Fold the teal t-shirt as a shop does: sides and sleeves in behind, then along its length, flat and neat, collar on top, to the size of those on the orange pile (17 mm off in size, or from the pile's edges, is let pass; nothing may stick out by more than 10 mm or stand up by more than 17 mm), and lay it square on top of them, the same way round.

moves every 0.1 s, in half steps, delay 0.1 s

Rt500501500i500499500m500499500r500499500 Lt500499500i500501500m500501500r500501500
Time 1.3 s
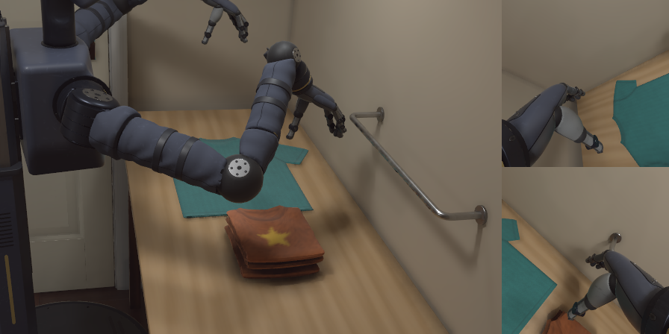C527 R552660610500600500592500539096t515488623i521606624m504606625r487607622l472604602e509654534 L496636705500600500408500460096t515512623i521394624m504394625r487393622l472396602e415622741

R500502500t500509501i500491501m500491500r500491500l500493504 L510506499t500491501i500509501m500509500r500509500l500507504
R500508503t500511501i500487501m500488500r500488500l500491505 L526514496500502500500t500489501i500513501m500512500r500512500l500509505
R500512506500502500500t500515501i500486501m500488500r500488500l501491504 L540520492500504500500t500485501i500514501m500512500r500512500l500509504
R500516506t500513500i500488500m500488500r500488500l501490504 L548524491500506500500t500487500i500512500m500512500r500512500l501510504
R500516506500504500500t500513500i500488500m500488500r500488500l500492503 L550528491500506500500t500487500i500512500m500512500r500512500l501508503
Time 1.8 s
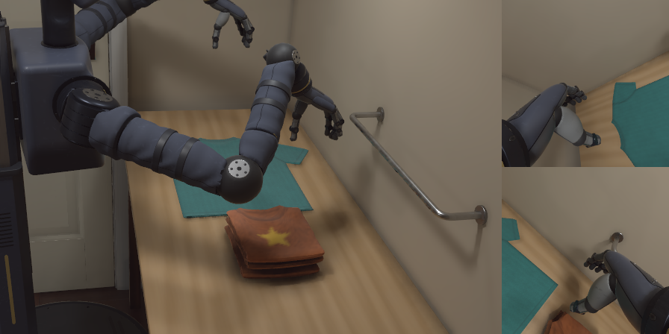C527 R552662611500600500592500539076t515501624i521591626m504594625r488594622l472595607e509655535 L502639704500600500407500462076t515499624i521409626m504406625r488406622l472405607e418623740

R500518506t500513500i500489500m500488500r500488500l500487502 L554532493500506500500t500487500i500511500m500512500r500512500l500513502
R501520507500502500500t500513500i500488500m500488500r500488500l500487501 L556534492500506500500t500487500i500512500m500512500r500512500l500513501
R501522507500502500500t500511500i500488500m500488500r500488500l500490499 L557536490500506497500t500489500i500512500m500512500r500512500
R498524507500504500500t500508500i500494500m500490500r500494500l500492499 L557538490500508497500t500492500i500506500m500510500r500507500l500508499
R498524507500504500500t500502500i500496500m500495500r500495500l500497500 L559540492500508500500t500498500i500504500m500505500r500505500l500503499
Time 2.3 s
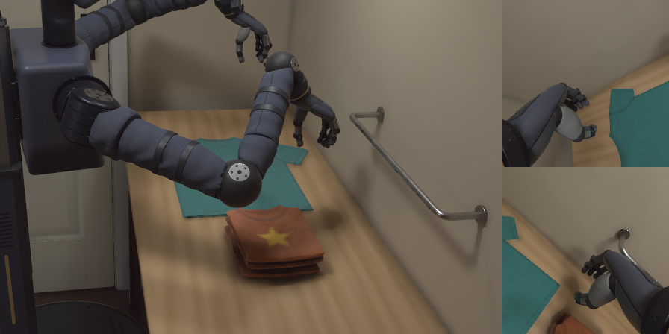C527 R552667612500600500593500536042t515519624i521575626m504577625r488577622l473578610e509657535 L515647702499600500405499467042t515481624i521425626m504423625r488423622l473422610e428627736

R499524508500504500500t500502500m500497500r500497500l500497500 L557542490500508500500t500498500m500503500r500503500l500504500e531514481
R499526508t500502499i500496499 L557546490500508497500t500498499i500504499
R500530506500504500500t501509498i500494499m500497499 L555546490500508497500t500490498i500506499m500503499
R500530506t500501500i500501500m500499500 L553548491500508500500t500497500i500502500m500501500
R498530507500504500500i500502501 L550550491500508500500t500501501i500498501
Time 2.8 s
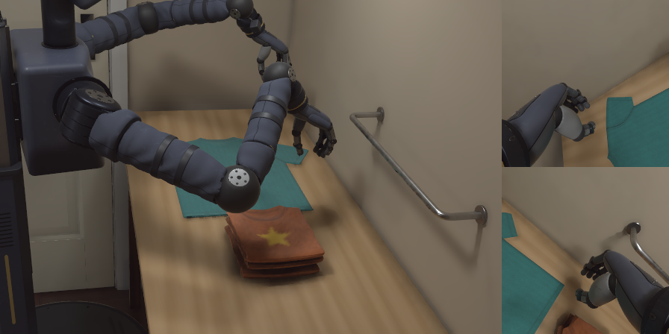C527 R552675614500600500595500533027t515526623i521567625m504570625r488571622l473573609e508661536 L532660700500600500403500476027t515473623i521433625m504430625r488429622l472427610e438632730

R500532506500504500500m500501500 L548550491500508497500m500499500
R500532506500504500500i500501500 L543550492500508497500i500498500m500499500
R500532506500504500500 L540550495500508500500
R498534507500504500500 L537552494500508500500t500501500
R500534506500504500500 L534552494500508497500e518522482
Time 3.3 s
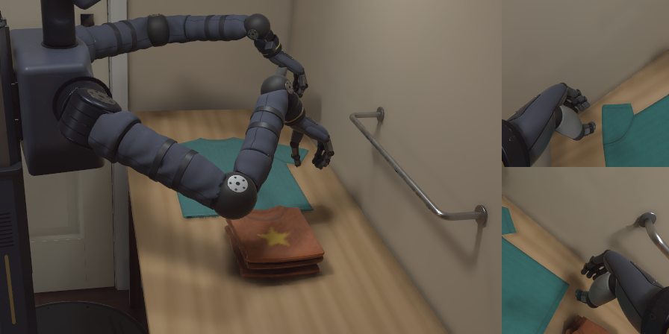C527 R552684616500600500596500529032t515524624i521570625m504570625r488571622l473573609e507665537 L544674698499600500401499483031t515476625i521430625m504430625r488429622l472427610e446638724

R498534504500504500500 L530550495500508497500e517518483
R498532504 L525550495500508500500
R498532504500502500500 L522550495500508500500
R500530503500504500500 L520548496500506500500
R500530503 L519544497500506497500
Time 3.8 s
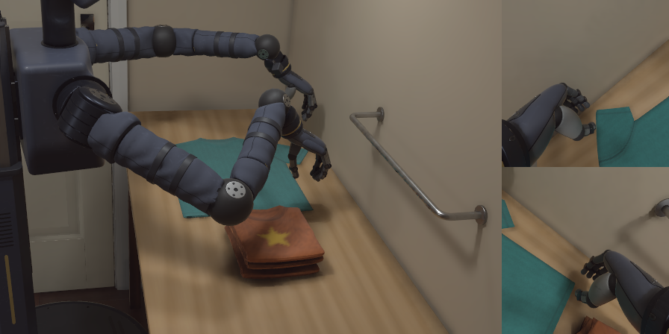C527 R552692617500600500596500526032t515524624i521570625m504570625r488571622l473573609e505669537 L552688696499600500400499491032t515477625i521430625m504430625r488429622l472427610e451644718

R498530504500502500500 L513542497500506497500
R498526501500504500500 L510540497500506500500
R498524501 L509538498500506500500
R501524502500502500500 L507534499
R501520502 L504530499500504500500
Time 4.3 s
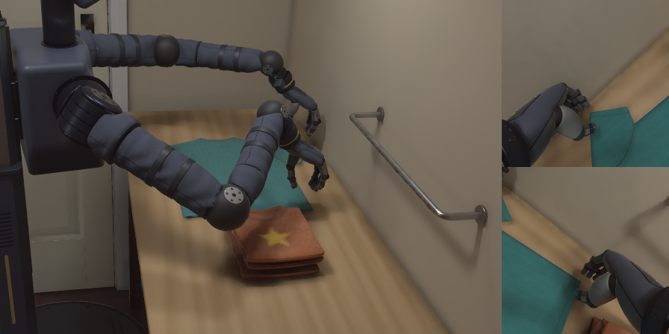C527 R552700618500600500597500524032t515524624i521570625m504570625r488571622l473573609e504672537 L555699695500600500400500496032t515477625i521430625m504430625r488429622l472427610e453650715

R498514501500502500500 L503520500
hold
hold
hold
R500502500 L500502500
R500506500e500496494 L500506500
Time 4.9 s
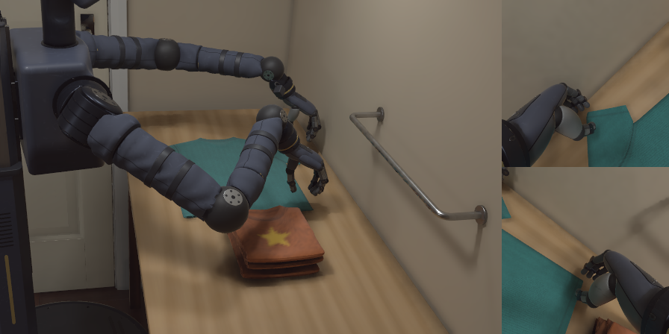C527 R552702618500600500597500523032t515524624i521570625m504570625r488571622l473573609e503674537 L556702695500600500400500498032t515477625i521430625m504430625r488429622l472427610e453653713

R499508498500500497500 L499510498
R499508498 L499512498500500497500
R498512501 L497512500
R498512501 L498510501
R500512500 L500510500
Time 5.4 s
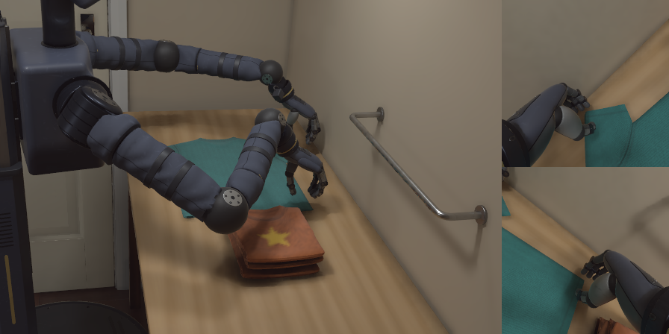C527 R551705618501600500597499523032t515524624i521570625m504570625r488571622l472573609e503674536 L555705695501600500400501498032t515477625i521430625m504430625r488429622l472427610e453654714

R499510498502500499500 L500512500
R499510498 L499512498
R498512501 L497510500
R498512501 L498510501500502497500
R498512501499500498500 L498512501
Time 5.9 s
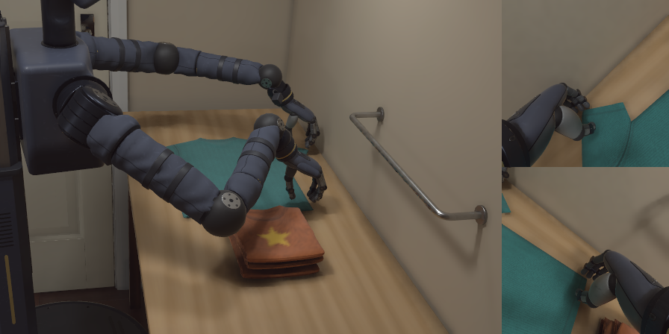C527 R551708618501600501597498523032t515524624i521570625m504570625r488571622l472573609e502675536 L555708695501600500400501498032t515477625i521430625m504430625r488429622l472427610e452656713

R500510500 L500512500
R499510498502500499500 L500510500e500498500
R499510498502500499500 L499510498
R500510500 L500510500
R498510501 L500510500499498498500
